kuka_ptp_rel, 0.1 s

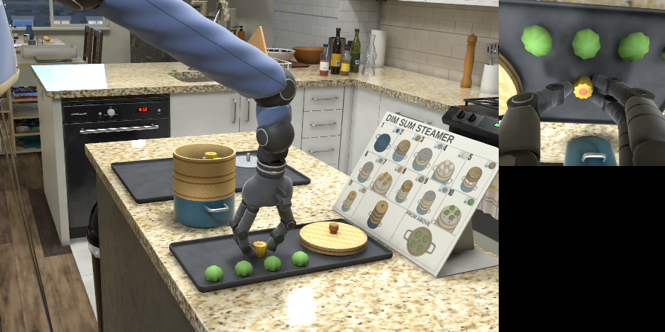R joints 92 56 -122 84 -58 13 -74, 763 -516 33, -4 16 -99, -97 -22 0, 31, tips 0 -27 177, 15 26 179, -15 25 178. Torso joints 919. Base. Camera 501 -1705 583, 18 94 -29, 98 -18 3

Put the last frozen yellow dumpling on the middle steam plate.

GRIP(21.4)
SET_thumb({thumb_x 0.0, thumb_y 2.5, thumb_z 0.0})
SET_index({index_x 0.0, index_y -3.0, index_z -0.5})
SET_middle({middle_x 0.0, middle_y -2.5, middle_z 0.0})
